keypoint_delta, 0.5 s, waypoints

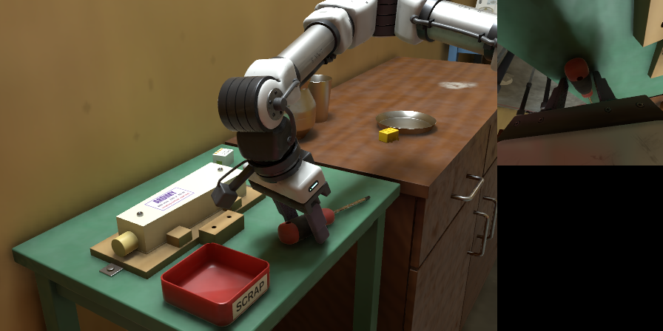R 71 382 679, 33 91 27, -64 1 77, 48. Base. Camera 1179, -1 39 92, 100 3 0

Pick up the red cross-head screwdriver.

R495500492500500508493500502 B500500500
